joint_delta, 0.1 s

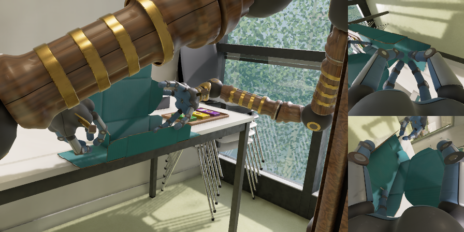R joints 71 37 -82 98 108 -68 -4, 647 -107 854, 13 97 -23, 93 -4 36, 195, tips 0 -110 179, 109 0 179, 0 110 179, -108 0 180. L joints 79 64 -101 119 81 -60 -9, 597 222 804, 23 -57 -79, -63 53 -57, 22, tips 0 21 178, 20 0 177, 0 -21 177, -21 0 177. Torso joints 247. Base. Camera -200 715 1128, 66 -71 -24, -72 -69 6

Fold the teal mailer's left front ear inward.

R496500499491503498507500t500501500i500500500m500499500r464492478 L553503462562480501517489t500493497i490500495m500511495r510500495 T498 B500500500
